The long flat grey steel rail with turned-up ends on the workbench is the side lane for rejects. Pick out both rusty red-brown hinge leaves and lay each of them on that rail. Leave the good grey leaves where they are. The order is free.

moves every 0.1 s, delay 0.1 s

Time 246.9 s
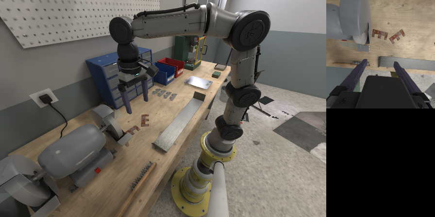C541 R475574335500600500558500582080e548511332

hold
R497507503500499500500
R493517509500498500497
R489526513501491501500
R486530515502480503497
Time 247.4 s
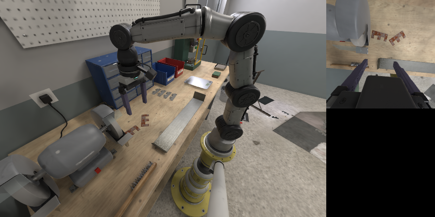C541 R472580338499600500552500585077e545512333

R486530515502472504500
R487527513501470504497
R487525513501469505500
R487525512501469505496
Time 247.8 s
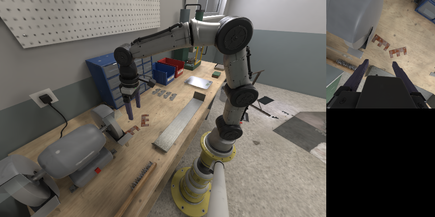C541 R466593344493600500510500599071e541514335

R488526511500469505500
R488527509499469505500
R488526507499469505500
R488527504499469504500
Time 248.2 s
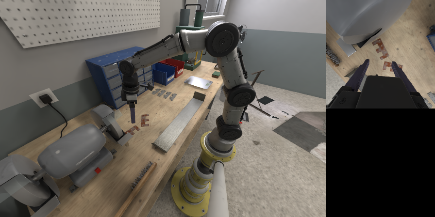C541 R460605348487599494464500593067e536517338

R488529501498470504500
R488531498498471504500
R489529495499478503500
R490526492499488502500
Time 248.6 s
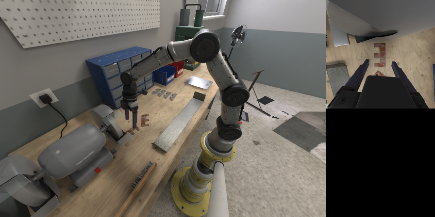C541 R455618348486598486430500571067e527522341

R492522492499495501500
R495517493
R497509495
R499504498
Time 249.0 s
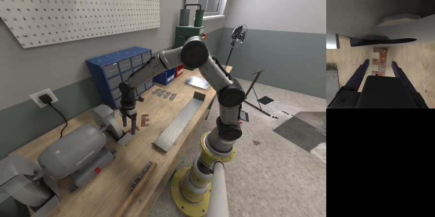C541 R453625345486598485426500568067e523525341

hold
R500500500
hold
R500501499
R500503498
R500505498
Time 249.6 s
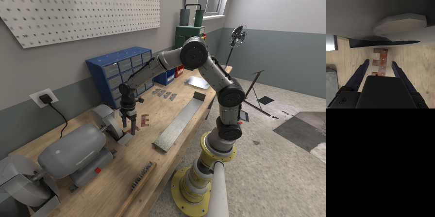C541 R453626344486598485427500568067e522526341

R500505498
R500505498
R500506499
R500506500
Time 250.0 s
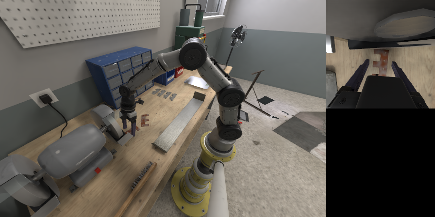C541 R453628344486598485427500568067e521527341

R500505500
R500505500
R500506500
R500500500
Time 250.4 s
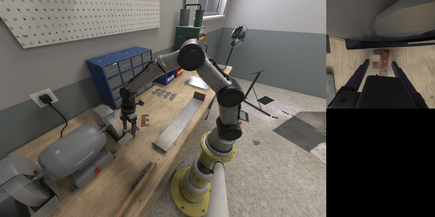C541 R452630344486598485427500568067e521527341

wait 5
R500500500500500500460
R500500500500500500460
R500501500500500500460
R500501500500500500460
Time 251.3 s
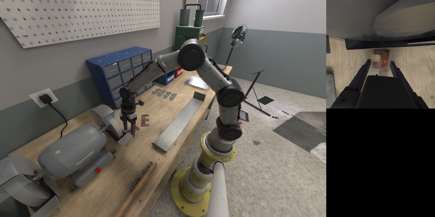C541 R453630344486598485427500568046e521527341

R500501500500500500490
R500501500500500500490
R500501500500500500490
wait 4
R506489505
R513477511
R523470512500499500500
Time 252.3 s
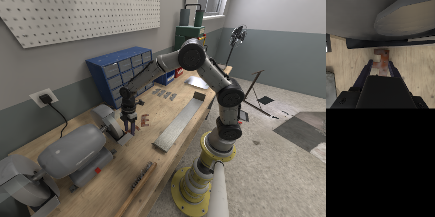C541 R454626345486598485427500568046e525525342

R535472509500497500500
R545479502500496500500
R550489496500496499500
R551496492500496499500
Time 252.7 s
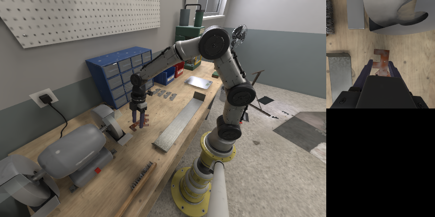C541 R471616348486598484424500565046e542516340

R551499490500496499500
R551501489500496499500
R550504489500496500500
R544512491500497500500
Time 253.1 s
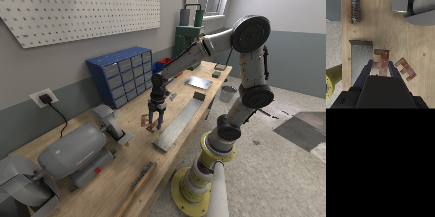C541 R491616344487598483420500561046e556513336

R535519493500498499500
R523522495
R512523498
R504519499
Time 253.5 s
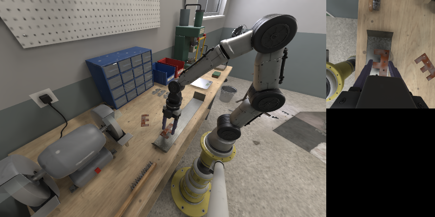C541 R507624341488598483418500558046e564513334

R501513500
R500507500
R500502500
hold
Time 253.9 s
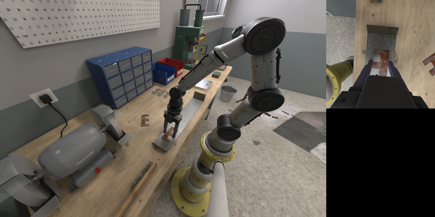C541 R507629341488598483418500558046e561514334

hold
R500501500500500500520
hold
hold
hold
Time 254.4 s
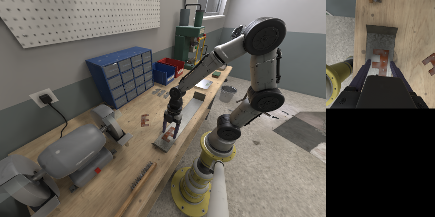C541 R507629341488598483418500558065e561514334

hold
hold
R499487501501499500500
R495473504501497500500
R485471511502491499500
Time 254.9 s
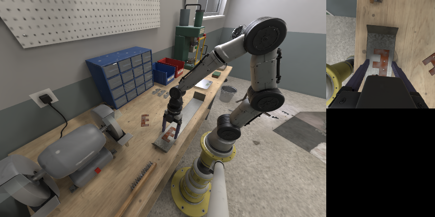C541 R507627341488598483418500557066e563513334

R477477518503485497500
R473485522504483497500
R473493523505482498500
R472498523505482499500
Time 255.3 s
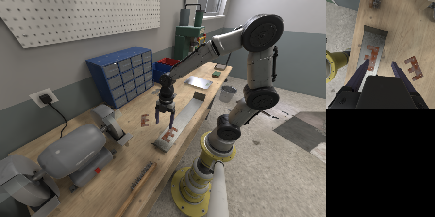C541 R498617348494599486409500541066e558513336

R471500523505482499500
R472501523506482499500
R472501522506482500500
R470502523505483500500
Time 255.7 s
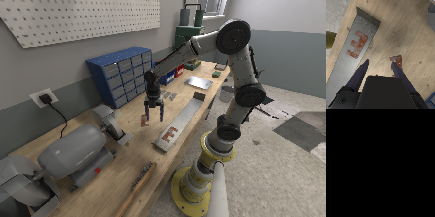C541 R484616359500600494401500510066e542517342

R470505524505484500500
R474511521504489501500
R479515516502494501500
R487517509
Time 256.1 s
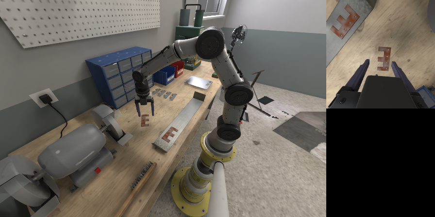C541 R473619368500600499400500491066e533521345

R495516504
R498509501
R500503500
hold
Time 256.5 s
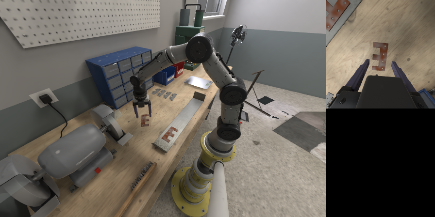C541 R470625370500600500401500489066e528524348

hold
R503504494
R505509490
R504510493
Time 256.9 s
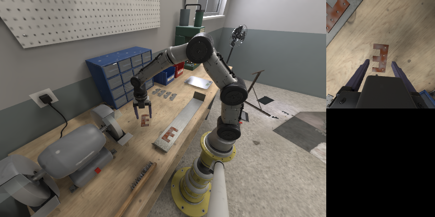C541 R471627368500600500401500489066e528524347

R501509498
R500508499
R500505500
R500502500
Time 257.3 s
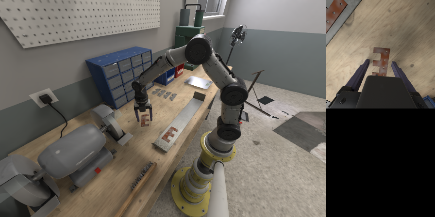C541 R471630367500600500401500489066e527525347

R500501500500500500460
R500501500500500500460
R500502500500500500460
R501502500500500500460
